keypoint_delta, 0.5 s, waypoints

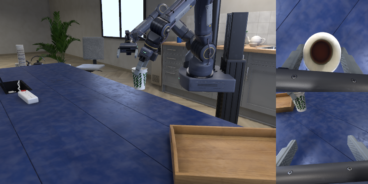R -71 176 1370, -9 42 -90, -99 0 10, 100. L 5 204 1027, -41 90 15, 34 -1 94, 68. Camera 1172, 0 29 96, 100 1 0

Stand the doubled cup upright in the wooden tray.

R500500500501500501501500500 L596505355451501442544499444
